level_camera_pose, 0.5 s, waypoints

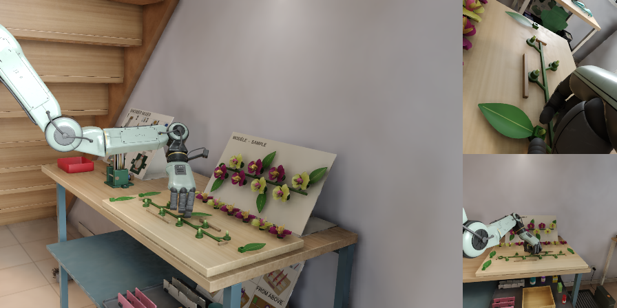R -122 451 1285, 0 100 0, 23 0 -97, 12, tips 22 34 129, 24 78 130, 8 53 88, -13 49 78. Camera 481, 1 19 98, 100 -5 0
R470613571500600500523500403012t500500500i500500500m500500500r500500500

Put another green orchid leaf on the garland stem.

R465603576500600500529500404013i500501500m500500501r500499501
